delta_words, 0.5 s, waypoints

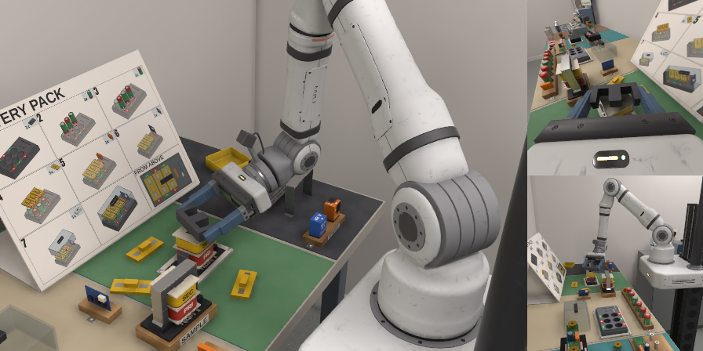R -102 732 1002, -78 35 -53, -56 0 83, 80. Base. Camera 820, 1 54 84, 100 -2 0

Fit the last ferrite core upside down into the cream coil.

R left 2 down 6 near 2 tipaway 0 close 10 B500500501
